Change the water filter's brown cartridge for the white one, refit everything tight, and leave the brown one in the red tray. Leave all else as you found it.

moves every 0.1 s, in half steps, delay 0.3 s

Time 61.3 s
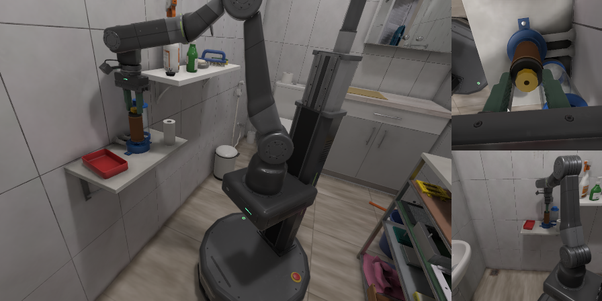C529 R424572435500600500414500551039e508480416

R503498499500542500500
R503498499
hold
R501500498502500501476
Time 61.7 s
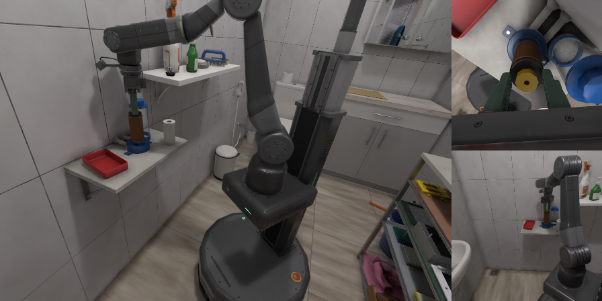C529 R424572435500600500468500595039e508480416

hold
R503498499
hold
hold
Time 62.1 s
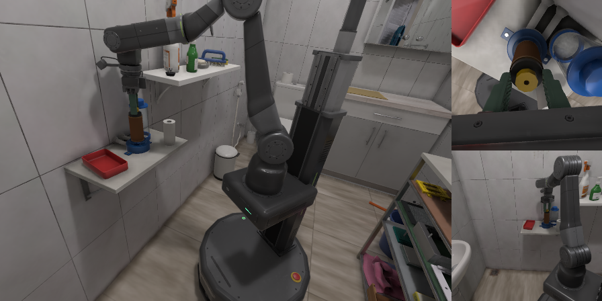C529 R424572435500600500474500597039e508480416

hold
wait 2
R503498499500470500500
R503498499500440500500
R503498499500414500500
